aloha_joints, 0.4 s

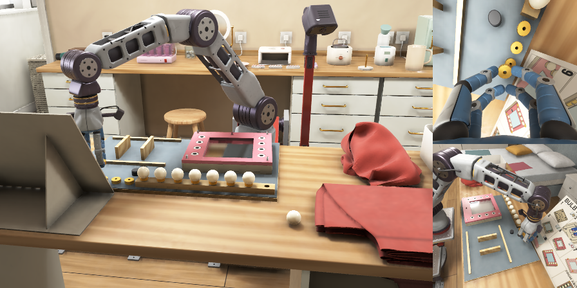R joints 37 36 69 1 75 -57, 841 -394 873, 1 1 -100, 94 33 1, 20, tips 19 -17 147, 18 18 147, -18 8 144, -18 -8 144. Torso joints 180. Base. Camera 1786 86 1314, -92 -15 -37, -15 99 -2
[0.650, 0.622, 1.206, 0.010, 1.311, -0.991, 0.16, 0.019, -0.017, 0.147, 0.018, 0.018, 0.147, -0.018, 0.008, 0.144, -0.018, -0.008, 0.144, 0.180, 0.000, 0.000, 0.000]

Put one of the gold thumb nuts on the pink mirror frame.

[0.573, 0.475, 1.394, 0.010, 1.273, -1.572, 0.03, 0.019, -0.005, 0.142, 0.018, 0.001, 0.140, -0.018, 0.002, 0.140, -0.018, -0.001, 0.140, 0.180, 0.000, 0.000, 0.000]
